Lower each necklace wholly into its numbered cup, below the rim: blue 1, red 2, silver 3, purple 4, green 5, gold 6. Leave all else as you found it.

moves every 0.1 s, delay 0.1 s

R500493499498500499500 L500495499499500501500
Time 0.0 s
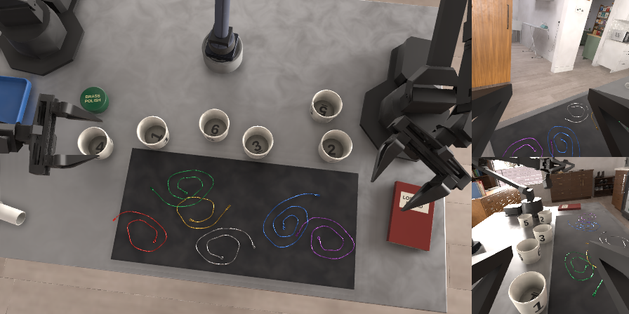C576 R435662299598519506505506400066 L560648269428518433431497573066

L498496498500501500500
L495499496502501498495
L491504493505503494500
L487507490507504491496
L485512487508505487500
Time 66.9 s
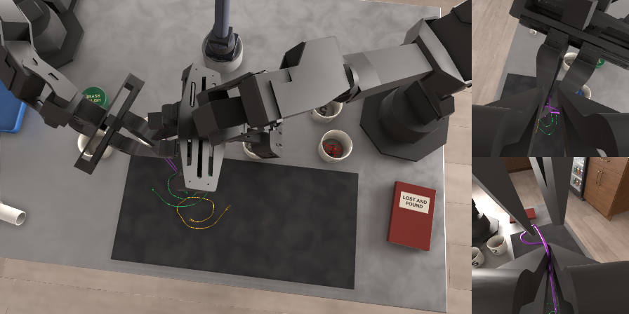C576 R476631280579551466462498408000 L471619281438578498506508600012

R487481504499502500500 L512481507499500501506
R479481507499502502500 L520481510499500498500
R471480510500503504500 L527480513498500495510
R463483512501504507500 L532481515498500493500
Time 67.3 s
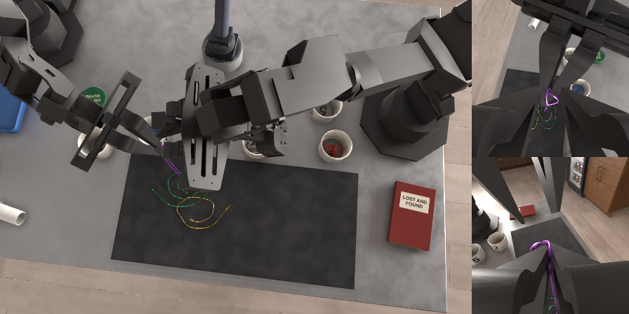C576 R473631281577554466461498408000 L473619282441581498506507600022

R456486515503504510500 L534484517499500491505
R447487519504505513500 L534485516499500491500
R440488522505505515500 L533486514499500491500
R434488523506507517500 L529486512499500493500
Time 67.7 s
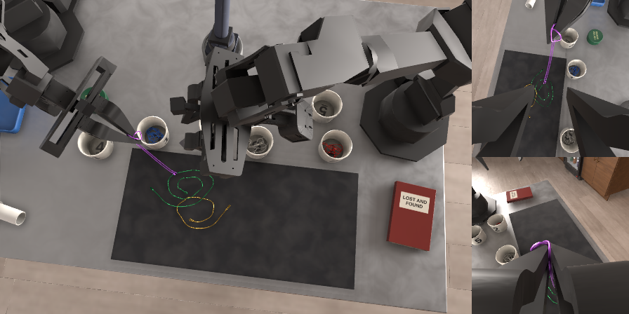C576 R461631286568566467458499409000 L482618285451587497507507600028

R431489524507507518500 L523486510499500496500
R431491525508508518500 L516486508499500499500
R433493526508508517500
R438494524507508516500
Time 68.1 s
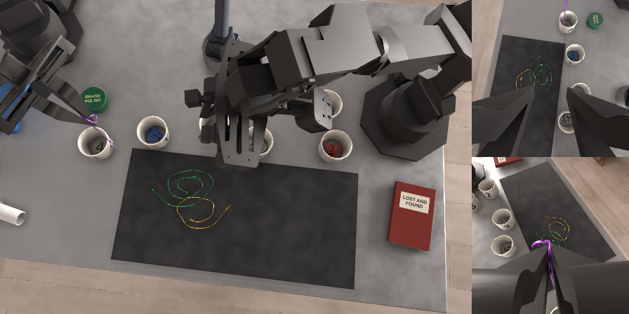C576 R441631293551581471452499412000 L488618287458591497507506600028

R444494522506508514500 L505488505499500502500
R452494519505507511500
R460494517504506509500
R468494513503505507500 L504487504
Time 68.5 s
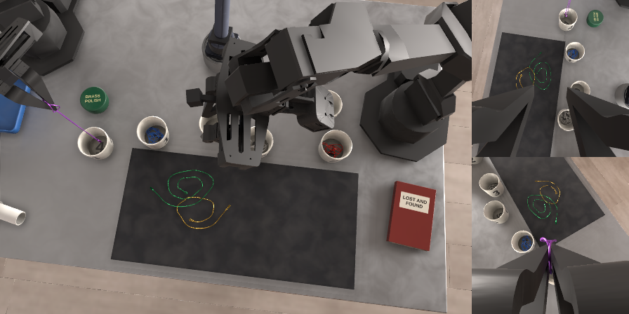C576 R424631300535590475446498416000 L489618287459591497507506600028

R476494511502505505500
R484494507
hold
hold
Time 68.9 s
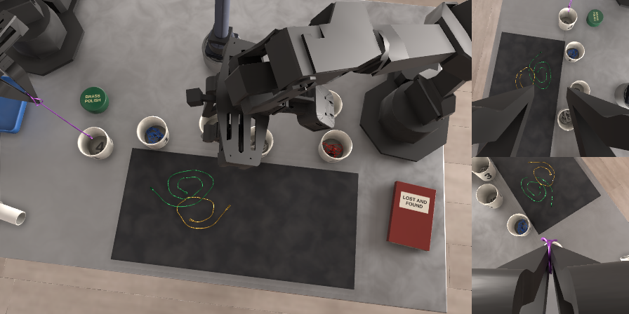C576 R418632302528593478443498418000 L489618287459591497507506600028

hold
hold
hold
hold
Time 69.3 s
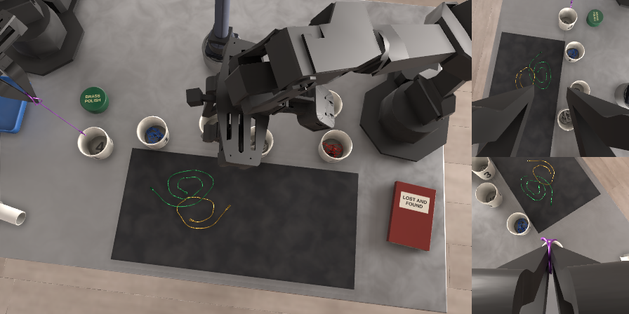C576 R417632303528593478443498418000 L489618287459591497507506600028

hold
hold
hold
R496500500498500499500
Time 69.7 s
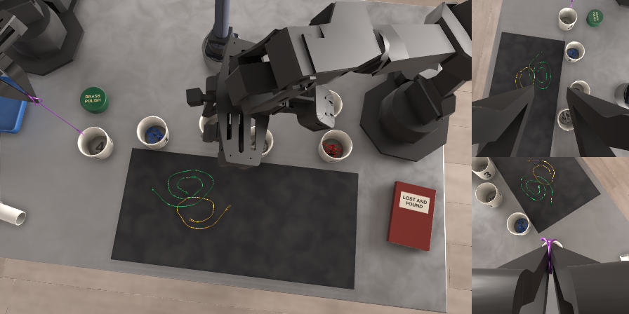C576 R417632303528593478443498418000 L489618287459591497507506600028

R496509500
R496523499498499500500
R498534500
R500547501499499500500
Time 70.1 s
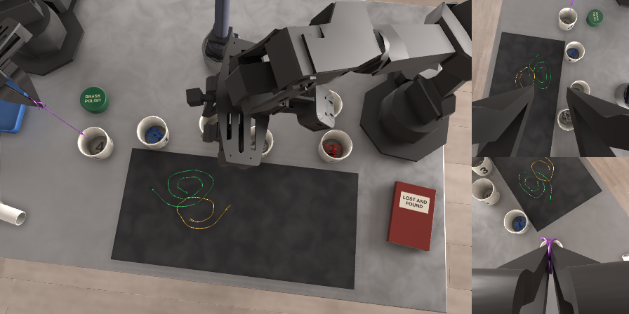C576 R417637302527594479443498418000 L489618287459591497507506600028

R502556501500499500500
R503560502500498500500
R504562503500498500500
R504562503
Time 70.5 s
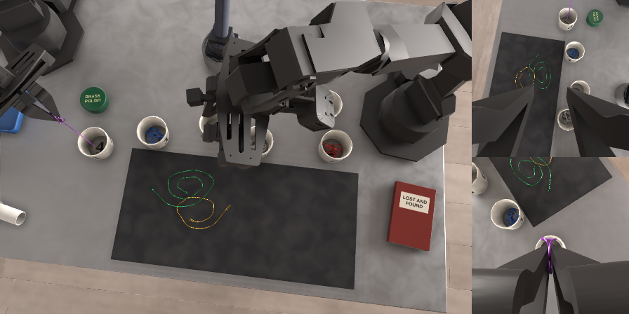C576 R416655303527594480444498417000 L489618287459591497507506600028

R504561503500498500500
R505558502500498500500
R505555501
R505551501500498500500
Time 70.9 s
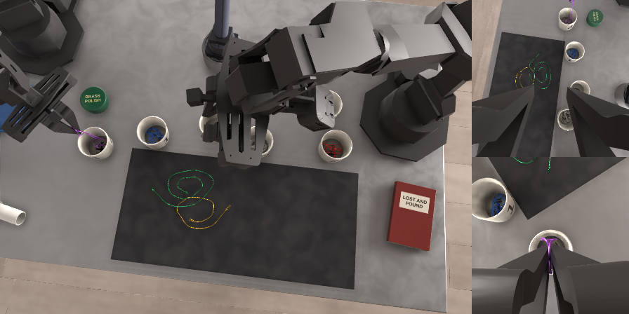C576 R417675303526595481445499416000 L489618287459591497507506600028

R505548501
R504542502
R503536502
R503528502
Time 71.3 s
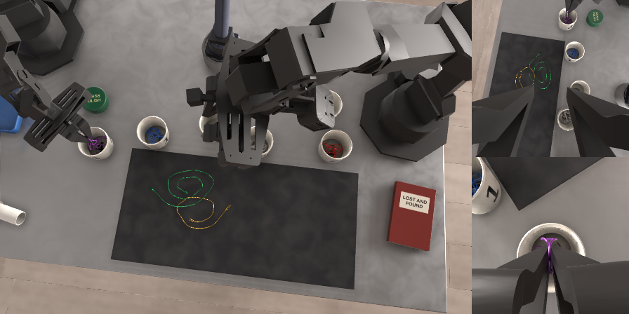C576 R418691304526595482446499416000 L489618287459591497507506600028

R503521501
R503512501
hold
hold
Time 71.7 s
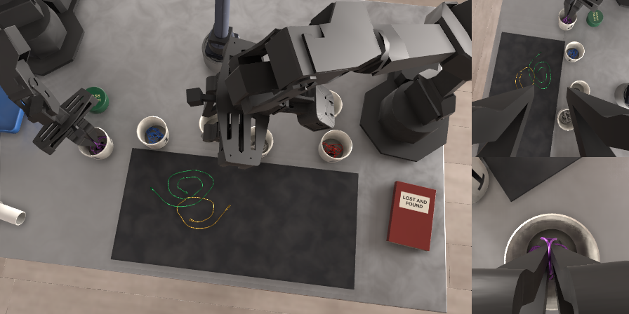C576 R418698304526595482446499416000 L489618287459591497507506600028

hold
R502499500499499499512
hold
hold
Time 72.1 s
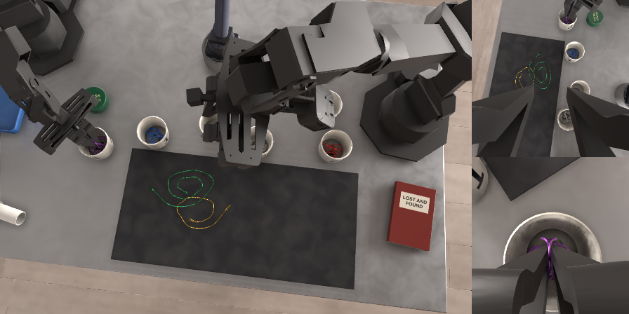C576 R418698305526595482446499416004 L489618287459591497507506600028

R502498499
hold
hold
hold
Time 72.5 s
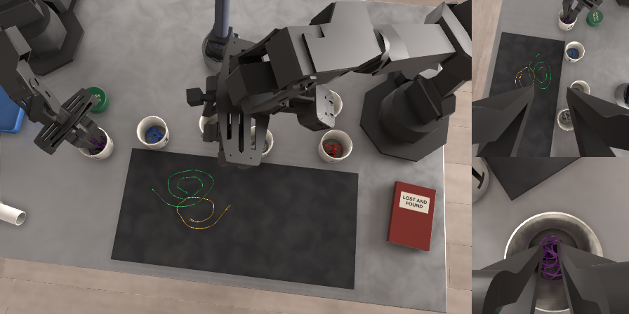C576 R418698305526595482446499416012 L489618287459591497507506600028

hold
hold
hold
hold
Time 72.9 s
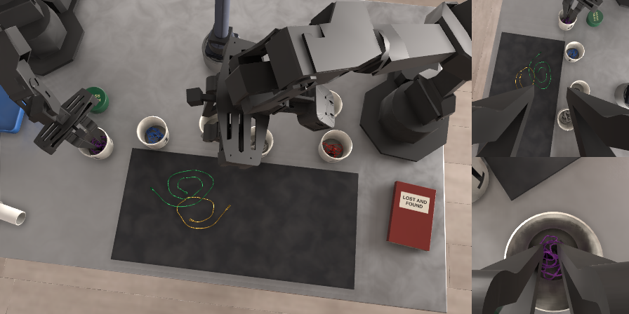C576 R418698305526595482446499416012 L489618287459591497507506600028

hold
hold
hold
hold
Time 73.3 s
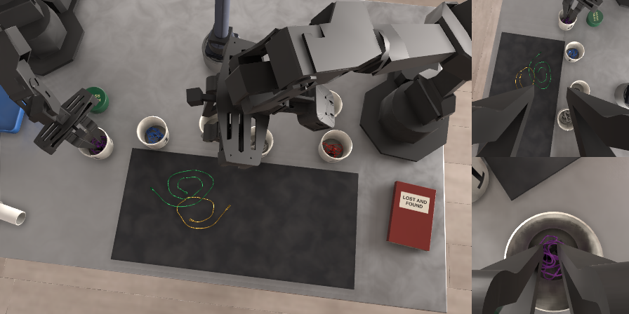C576 R418698305526595482446499416012 L489618287459591497507506600028

hold
hold
hold
hold
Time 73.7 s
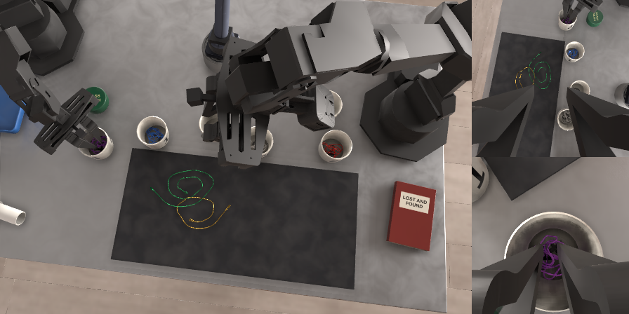C576 R418698305526595482446499416012 L489618287459591497507506600028

hold
hold
hold
hold
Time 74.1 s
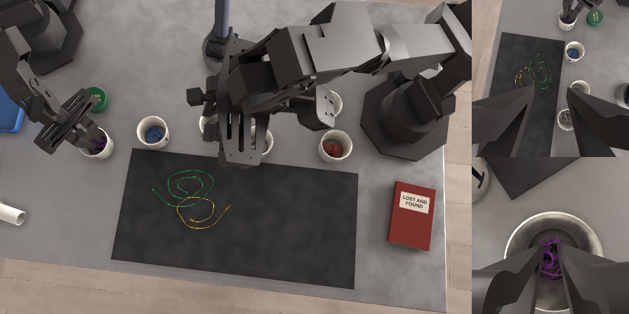C576 R418698305526595482446499416012 L489618287459591497507506600028

hold
hold
hold
R500486495498500499500 L501494503
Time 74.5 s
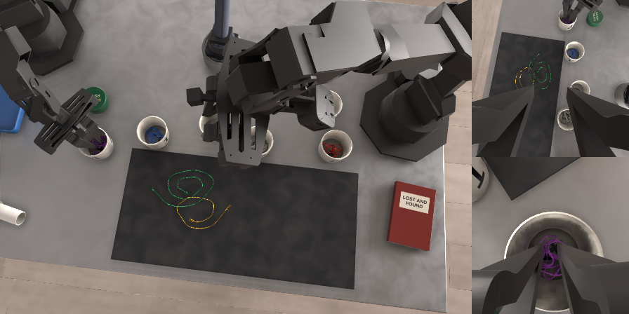C576 R418698305526595482446499416012 L489618287459591497507506600028

R497475493497502499500 L498503503498500502500
R491460493497503498500 L494519503498500501500
R485448494496506498506 L490533504498500499500
R474448499496508497500 L486545504499500498500
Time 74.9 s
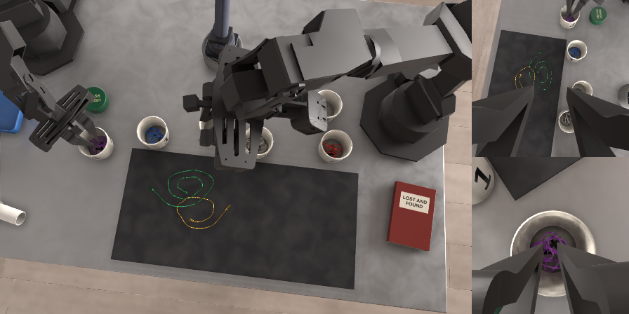C576 R416693305526595482445500416012 L487623287461592497507507600028

R464453505496510498513 L484553503499500497500
R454459509496513497500 L483560503500499496500
R446466515497516497506 L482564504500499495500
R443470517497518497500 L482562505499499495500
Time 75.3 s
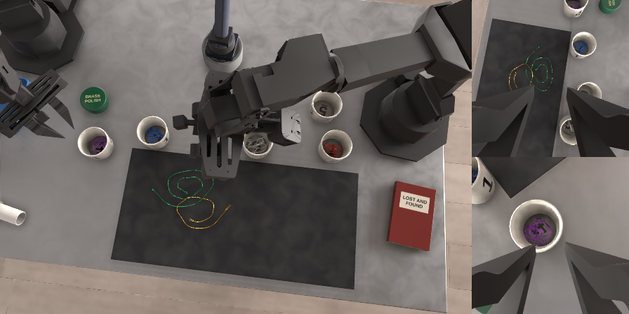C576 R405680307526594477437499423030 L482641287465594496506507600028

R445472517497518497503 L481560505499500496500
R455476514497516498500 L481560505499500496500
R466481511498513498500 L482560505499499496500
R480487507 L481560504500499496500
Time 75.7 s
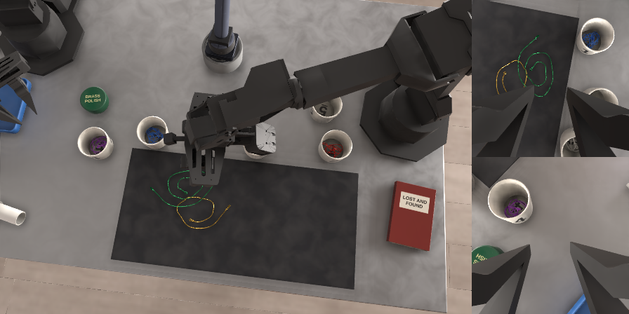C576 R389673312523593471423499436034 L477662288471596495506507600028

L480558504500499497500
L478554503499499498500
L478548503499499499500
L481539503499499499500
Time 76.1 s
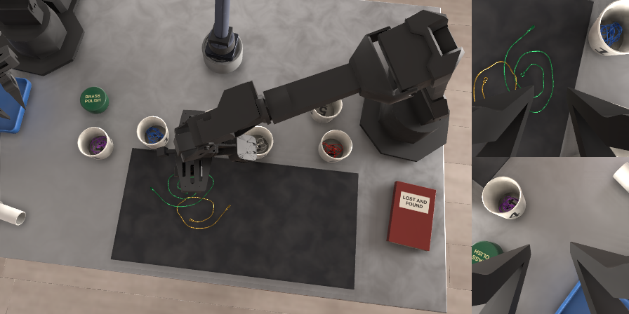C576 R385671314522593470420500440034 L471682288477597495504506600028

L483527504
L486512503
hold
hold
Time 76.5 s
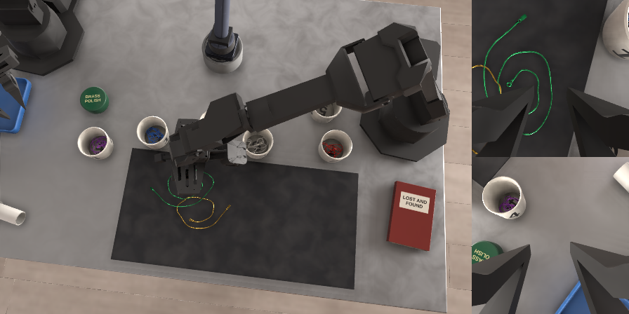C576 R385671314522593470420500440034 L469694289480598495504506600028

hold
L493493501499500500497
L493498501499500498489
L494506502499500494500
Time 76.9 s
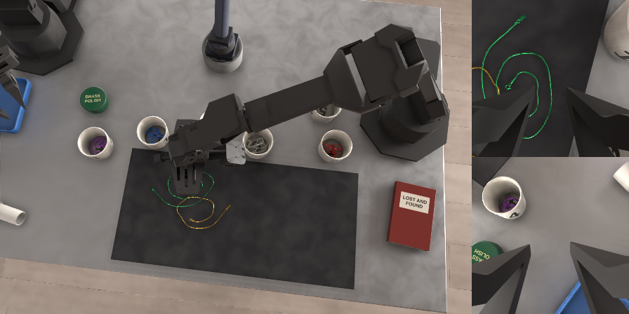C576 R385671314522593470420500440034 L468695289481598494504506600022

L493511502499500493500
L493512502500500494500
L494509502
L494505501
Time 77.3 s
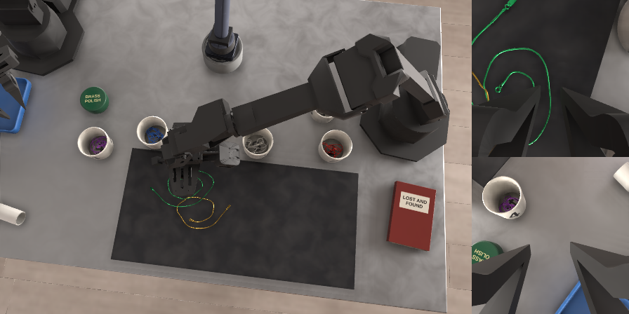C576 R385671314522593470420500440034 L468701290490599495504506600017

L494502500499500501500
hold
hold
hold
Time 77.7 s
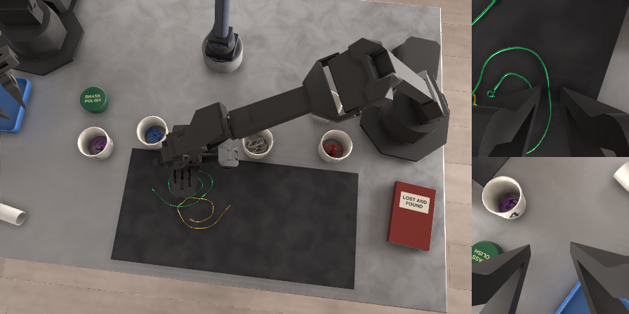C576 R385671314522593470420500440034 L468705290492600495504506600018

hold
L494494501
L494496501499501503483
hold
hold
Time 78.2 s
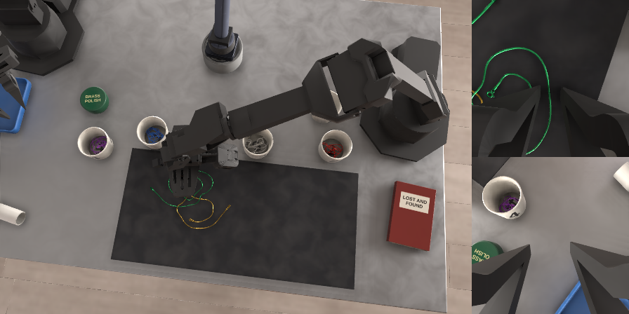C576 R385671314522593470420500440034 L468705290492600495504506600014

L496496497
hold
hold
hold
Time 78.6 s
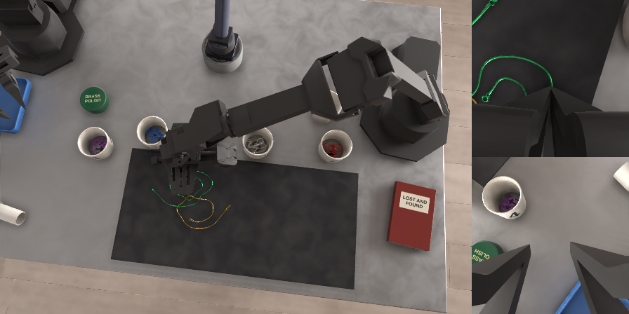C576 R385671314522593470420500440034 L467705291491599494505506600000

L498483497500500504500
L497469498500501506500
L497455498500502509500
L497440497499502511500
L498427496499503514500
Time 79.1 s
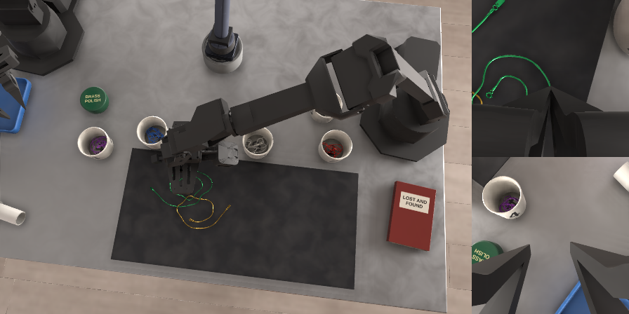C576 R385671314522593470420500440034 L467701291489599495507506600000

L500419496499504516500
L502414496500505517500
L502411496500505517500
L502409497500505518500
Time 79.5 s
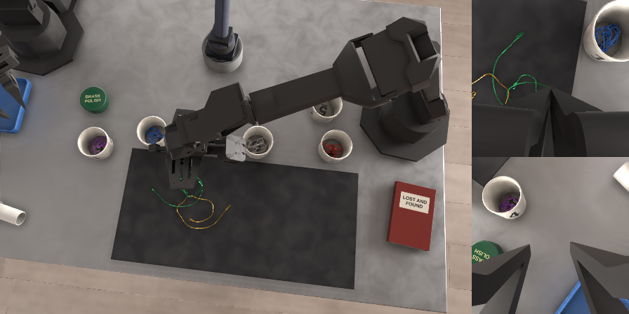C576 R385671314522593470420500440034 L468682291476597497511506599000

L502408498500505518500
L503406499500506518500
L507405500500506517500
L514407501500506515500
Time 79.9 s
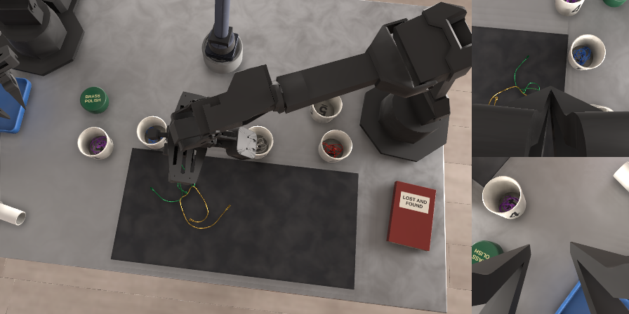C576 R385671314522593470420500440034 L469660291463593500517507598000

L520409502500506513500
L525412504500506511500
L528415504500506510500
L529419504500506509500
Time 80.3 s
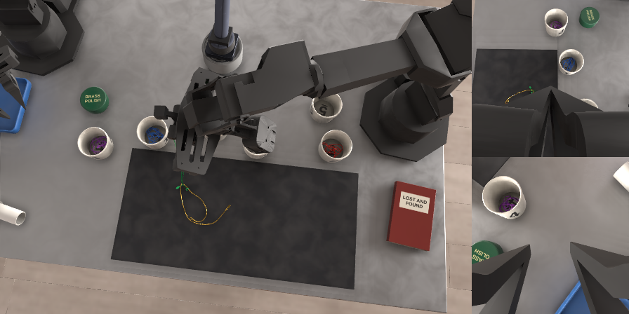C576 R385671314522593470420500440034 L474639292455589505523506597000

L529423504500506508500
L524434504
L519446503499503506500
L513461503499502505500
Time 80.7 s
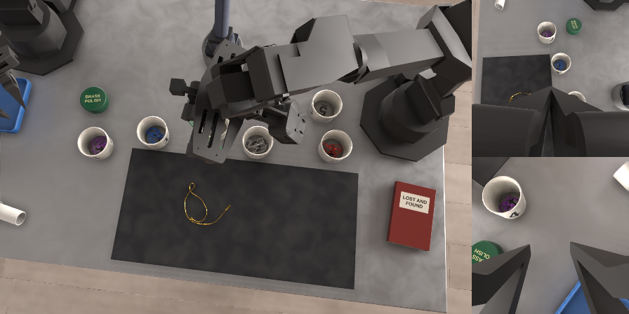C576 R385671314522593470420500440034 L481621293453588508528506596000

hold
hold
hold
hold
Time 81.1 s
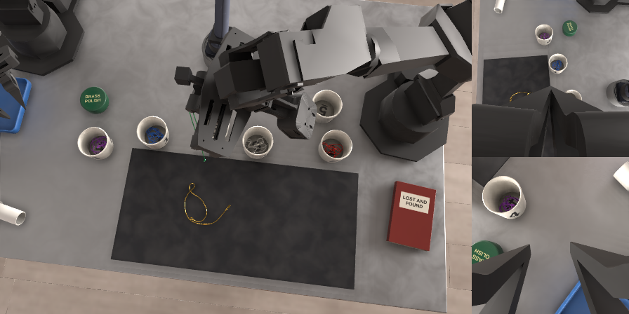C576 R385671314522593470420500440034 L483617294452587509529506595000

hold
hold
hold
hold
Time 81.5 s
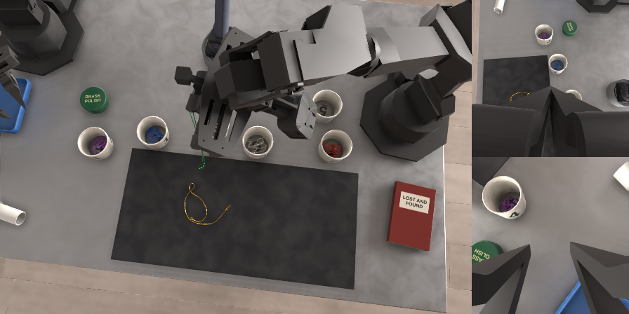C576 R385671314522593470420500440034 L483617294452587509529506595000

hold
hold
L508482502499501504500
L513481504499502503500
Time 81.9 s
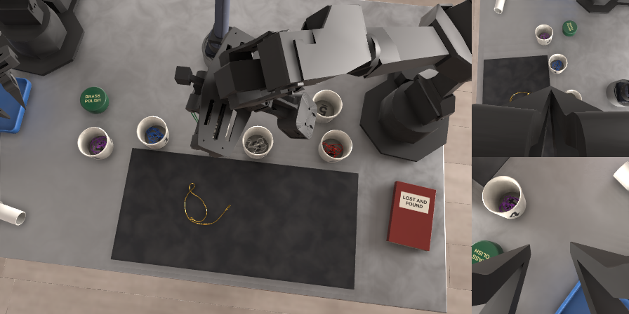C576 R385671314522593470420500440034 L483617294452587509529506595000

L518480507499503503500
L524481510499503502500
L530482514499504502500
L536482517499505501500
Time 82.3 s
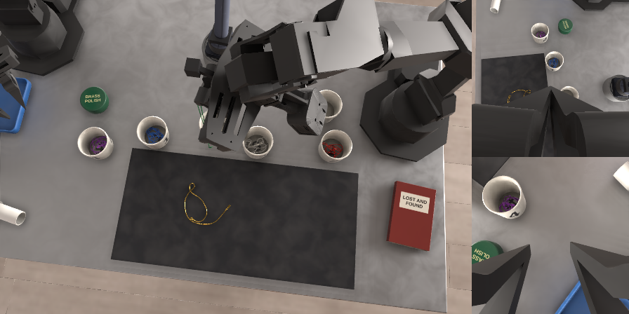C576 R385671314522593470420500440034 L487615296453588511532505595000

L543482521499508501500
L549484524499509500500
L554487528498511499500
L558490532498512499500
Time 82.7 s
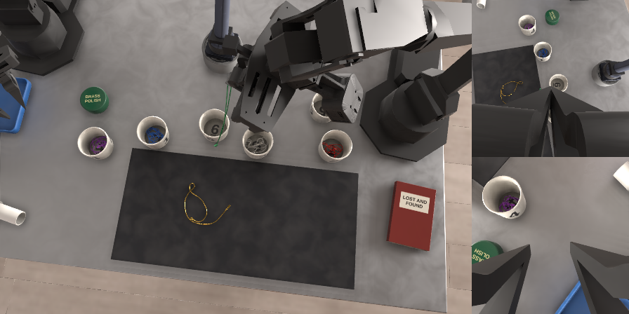C576 R385671314522593470420500440034 L499613301456589514540505592000

L562492535499514499500
L565494538499516498500
L567496536499517498500
L567497533498517498500
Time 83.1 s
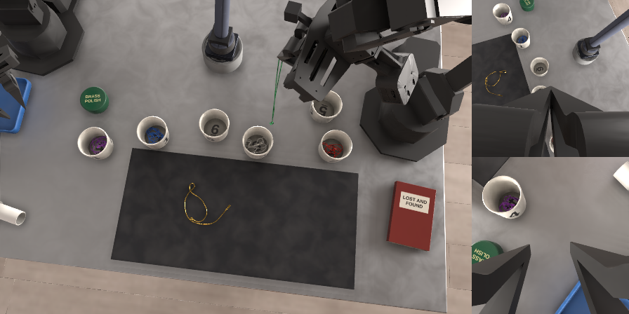C576 R385671314522593470420500440034 L517612311462591519553505585000

L564497530499517498500
L559497528499517498500
L552497526499516498500
L545498524499515499500
